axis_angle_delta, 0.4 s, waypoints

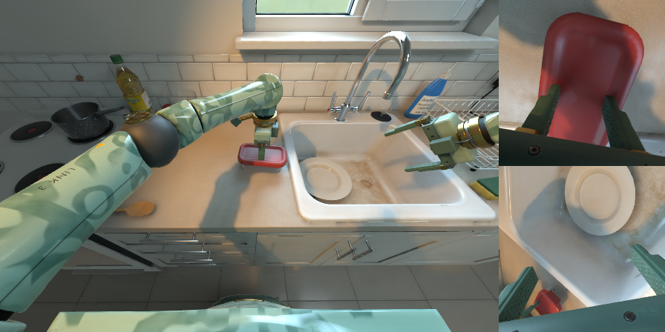R 482 -442 1055, 46 35 -82, -64 -50 -58, 110. L 553 -47 985, 0 -1 -100, 99 -13 0, 50. Camera 134 0 1390, 66 0 -75, -1 -100 0

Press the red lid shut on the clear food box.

right position: 2.1 8.8 -0.1; rotation: 0.75 0.52 -0.40 12.7
left position: -0.7 4.1 5.4; rotation: 0.37 0.93 0.08 0.5; gripper: 7.3
